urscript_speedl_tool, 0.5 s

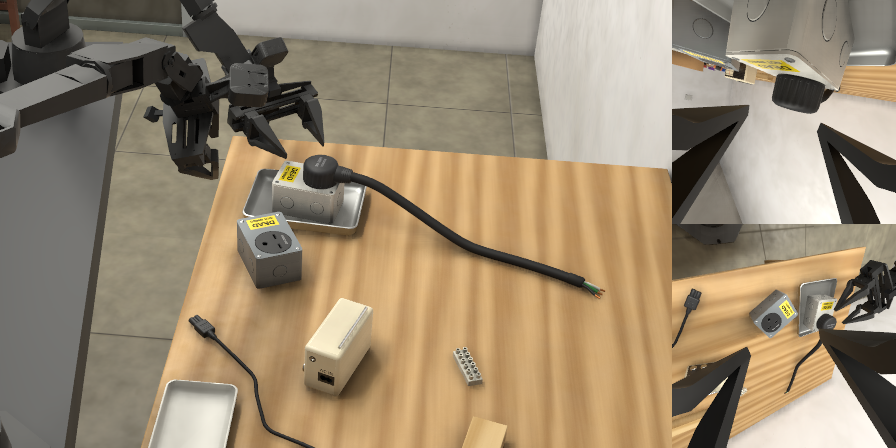R -130 806 1248, 29 88 38, -6 -38 92, 66. L -17 929 1471, 53 22 -82, 84 -1 55, 66. Camera 1035, 2 59 81, 100 -4 0

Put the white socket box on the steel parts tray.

speedl(in_tool([0.000, 0.000, 0.000, 0.00, 0.00, 0.00]), a=5) # right
rq_move(0) # right
speedl(in_tool([-0.007, -0.030, -0.150, -0.01, -0.01, 0.00]), a=5) # left
rq_move(0) # left
